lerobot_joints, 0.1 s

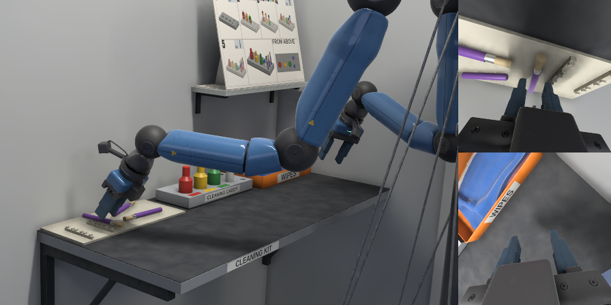R joints 13 -13 126 5 -89 23, 428 -274 97, 42 0 -91, -52 -82 -24, 50. L joints 30 16 79 13 -63 156, 600 462 40, 56 9 -82, -15 99 0, 28. Torso joints 687. Base. Camera -567 1476 517, 61 -77 -21, -78 -63 5
{"right_j1.pos": 12.9, "right_j2.pos": -13.1, "right_j3.pos": 126.2, "right_j4.pos": 5.4, "right_j5.pos": -88.7, "right_j6.pos": 23.4, "right_grip.pos": 53, "left_j1.pos": 29.9, "left_j2.pos": 15.9, "left_j3.pos": 79.3, "left_j4.pos": 13.3, "left_j5.pos": -63.0, "left_j6.pos": 156.1, "left_grip.pos": 30, "t1.pos": 686.6, "forward.pos": 0.0, "left.pos": 0.0, "turn_left.pos": 0.0}

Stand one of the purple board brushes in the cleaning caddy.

{"right_j1.pos": 12.9, "right_j2.pos": -13.1, "right_j3.pos": 126.2, "right_j4.pos": 5.4, "right_j5.pos": -88.7, "right_j6.pos": 23.3, "right_grip.pos": 53, "left_j1.pos": 29.8, "left_j2.pos": 16.0, "left_j3.pos": 78.4, "left_j4.pos": 13.3, "left_j5.pos": -62.1, "left_j6.pos": 155.9, "left_grip.pos": 30, "t1.pos": 686.6, "forward.pos": 0.0, "left.pos": 0.0, "turn_left.pos": 0.0}
